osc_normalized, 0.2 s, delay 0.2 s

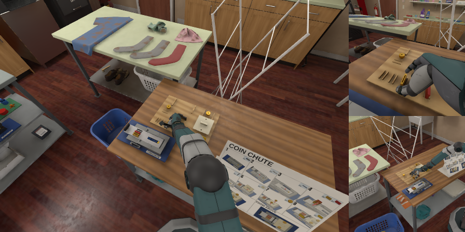R -47 753 36, -49 30 -82, 53 85 0, 30, tips 15 16 124, 15 78 125, 6 43 74. Base. Head 85 55. Camera -54 245 825, 5 57 -82, 100 -9 0

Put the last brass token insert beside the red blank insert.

[0.000, 0.000, 0.000, 0.000, 0.000, 0.000, 0.61, 0.001, 0.017, 0.000, 0.001, -0.024, 0.000, 0.000, 0.000, 0.000, 0.000, 0.000, 0.000, 0.000, 0.000]
